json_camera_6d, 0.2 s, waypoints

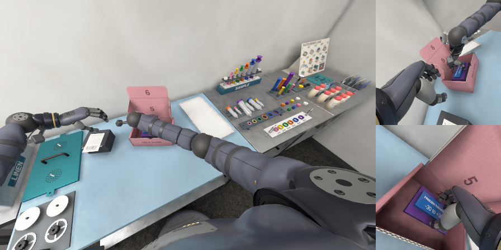R -207 23 754, 18 64 75, -2 -76 65, 36, tips 14 11 124, 15 82 125, 6 43 72, -10 40 63, -22 40 56. L -413 -2 592, 38 38 85, -68 73 -3, 48, tips 15 -15 124, 21 -78 125, 4 -79 125, -12 -79 121, -28 -81 109. Base. Head -19 50. Camera 1507, 0 -65 -76
{"right": {"position": [-0.207, 0.023, 0.754], "rotation": [-0.984, 0.129, 0.121, -0.019, -0.761, 0.649], "gripper": 0.036, "thumb": [0.014, 0.011, 0.124], "index": [0.015, 0.082, 0.125], "middle": [0.006, 0.043, 0.072], "ring": [-0.010, 0.040, 0.063], "little": [-0.022, 0.040, 0.056]}, "left": {"position": [-0.413, -0.002, 0.592], "rotation": [0.630, 0.564, -0.533, -0.679, 0.733, -0.027], "gripper": 0.048, "thumb": [0.015, -0.015, 0.124], "index": [0.021, -0.078, 0.125], "middle": [0.004, -0.079, 0.125], "ring": [-0.012, -0.079, 0.121], "little": [-0.028, -0.081, 0.109]}, "base": [0.000, 0.000, 0.000], "head": [-0.335, 0.866]}

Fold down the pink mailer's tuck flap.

{"right": {"position": [-0.207, 0.022, 0.754], "rotation": [-0.984, 0.129, 0.121, -0.019, -0.761, 0.648], "gripper": 0.036, "thumb": [0.014, 0.011, 0.124], "index": [0.015, 0.082, 0.125], "middle": [0.006, 0.044, 0.074], "ring": [-0.010, 0.040, 0.065], "little": [-0.021, 0.039, 0.059]}, "left": {"position": [-0.413, -0.002, 0.592], "rotation": [0.630, 0.564, -0.533, -0.680, 0.733, -0.027], "gripper": 0.048, "thumb": [0.015, -0.015, 0.125], "index": [0.021, -0.078, 0.125], "middle": [0.004, -0.079, 0.125], "ring": [-0.012, -0.079, 0.121], "little": [-0.028, -0.081, 0.109]}, "base": [0.000, 0.000, -0.001], "head": [-0.333, 0.866]}
